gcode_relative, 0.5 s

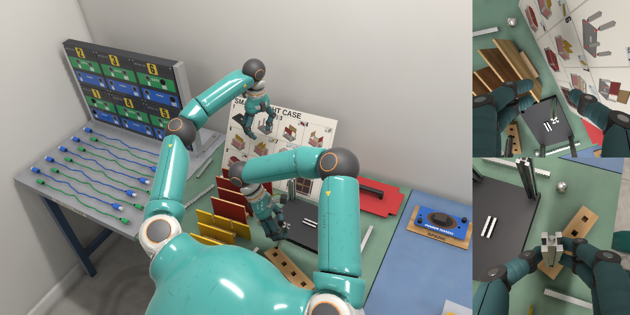R 353 34 132, 6 -46 -88, -96 -27 8, 13, tips 0 -15 145, 12 15 146, -12 15 146. L 629 256 249, 0 0 -100, 88 -47 0, 45, tips 0 32 145, 12 -30 146, -12 -30 146. Base. Camera -337 -371 1124, 60 47 -65, 52 -84 -12

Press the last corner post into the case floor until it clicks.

T1 G91 G1 X36.0 Y40.1 Z-2.7 A-0.7 B-6.3 C33.3 S0.0
T2 G91 G1 X0.0 Y0.0 Z0.0 A0.0 B0.0 C0.0 S45.0
